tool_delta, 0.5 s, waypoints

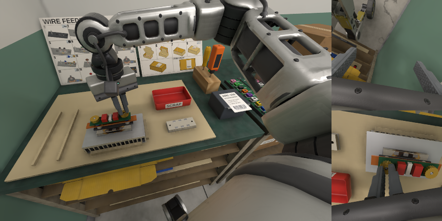R -136 272 279, 0 100 0, -83 0 -56, 8. L -313 163 -289, 0 100 0, -86 0 -51, 110. Base. Head -30 45. Camera 409, 0 70 71, 100 0 0

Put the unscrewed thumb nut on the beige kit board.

R500499500500500614501 L500500500 B500500500
